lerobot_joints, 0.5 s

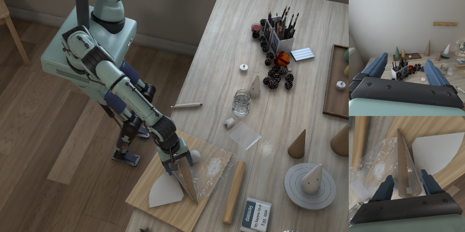R joints 39 36 15 64 -17 53 -153, 448 -497 88, 24 1 -97, -77 -60 -20, 70. L joints 20 -25 -9 136 109 44 28, 341 302 386, 97 -21 -8, -22 -96 -16, 94. Torso joints 280. Camera 676 -1213 1435, -19 55 -81, 95 30 -2
{"right_j1.pos": 39.0, "right_j2.pos": 35.9, "right_j3.pos": 14.7, "right_j4.pos": 64.2, "right_j5.pos": -16.8, "right_j6.pos": 52.8, "right_j7.pos": -153.4, "right_grip.pos": 74, "left_j1.pos": 19.7, "left_j2.pos": -24.8, "left_j3.pos": -9.4, "left_j4.pos": 136.1, "left_j5.pos": 109.0, "left_j6.pos": 43.8, "left_j7.pos": 28.1, "left_grip.pos": 100, "t1.pos": 279.7}

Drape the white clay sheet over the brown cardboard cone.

{"right_j1.pos": 38.1, "right_j2.pos": 22.3, "right_j3.pos": 4.9, "right_j4.pos": 85.4, "right_j5.pos": -32.7, "right_j6.pos": 27.7, "right_j7.pos": -146.9, "right_grip.pos": 71, "left_j1.pos": 19.7, "left_j2.pos": -24.8, "left_j3.pos": -9.4, "left_j4.pos": 136.1, "left_j5.pos": 109.0, "left_j6.pos": 43.8, "left_j7.pos": 28.1, "left_grip.pos": 100, "t1.pos": 279.7}
